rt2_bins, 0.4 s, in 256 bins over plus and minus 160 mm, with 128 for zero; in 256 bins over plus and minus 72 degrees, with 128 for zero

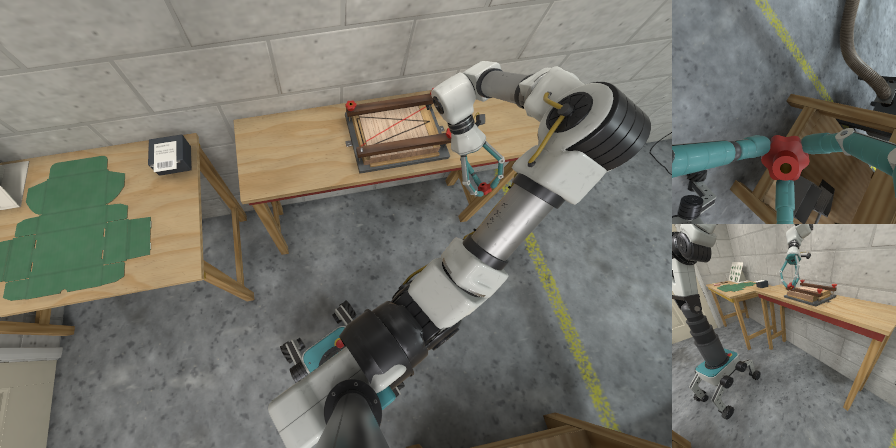R 205 -620 991, -65 -18 -74, -76 25 60, 30, tips 0 -19 198, 18 12 198, -20 12 198. Base. Head -34 69. Camera 96 -32 1788, 30 -20 -93, -56 -83 0

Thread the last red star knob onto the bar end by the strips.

0 128 126 127 129 128 128 187 128 128 128 128 128 128 128 128 128 180 57 128 128 128
